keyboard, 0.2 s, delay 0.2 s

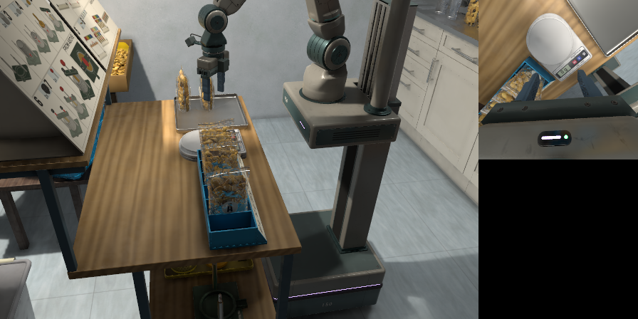R -72 539 1199, -1 100 0, 49 0 87, 70. Base. Camera 747, 1 55 84, 100 -1 0

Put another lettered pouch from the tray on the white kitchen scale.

> a6 f1 w46 e8
